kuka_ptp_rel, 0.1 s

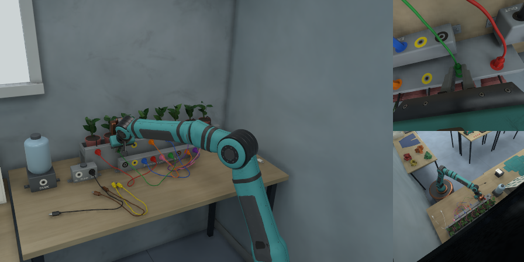R joints -15 19 83 -24 43 38, 957 181 118, 63 -11 -77, 18 98 0, 16. Camera -440 917 910, 68 -61 -40, -65 -76 5

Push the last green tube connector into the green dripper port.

PTP_REL {A1 0.24, A2 0.41, A3 -0.35, A4 -0.13, A5 -0.48, A6 -0.07}
GRIP(0.2)
